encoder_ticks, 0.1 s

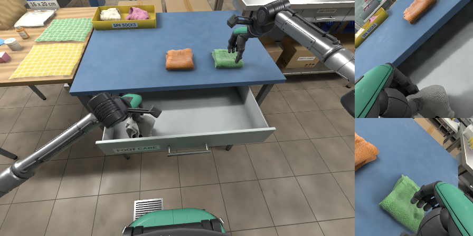R joints 77 38 -63 59 59 -58 17, 705 -294 875, -2 0 -100, 100 5 -2, 57, tips 15 11 124, 21 83 125, 4 83 125, -13 83 121, -27 85 109. L joints 33 39 -49 119 15 -76 51, 476 93 794, 5 -1 -100, -99 11 -6, 3, tips 15 -36 125, 21 -56 127, 2 -54 125, -12 -44 119, -27 -49 109. Torso joints 227. Base. Head -5 47. Camera 136 -13 1267, 57 -5 -82, -8 -100 1
2925,2478,1330,2724,2718,1385,2242,57,15,11,124,21,83,125,4,83,125,-13,83,121,-27,85,109,2425,2491,1492,3403,2215,1188,2630,3,15,-36,125,21,-56,127,2,-54,125,-12,-44,119,-27,-49,109,227,0,0,2048,1996,2583

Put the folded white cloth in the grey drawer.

2925,2478,1330,2724,2718,1385,2242,57,15,11,124,21,83,125,4,83,125,-12,83,122,-27,85,109,2447,2467,1494,3355,2244,1181,2609,0,20,-76,103,19,-29,115,4,-42,119,-12,-44,119,-28,-49,109,227,0,0,2048,1996,2583
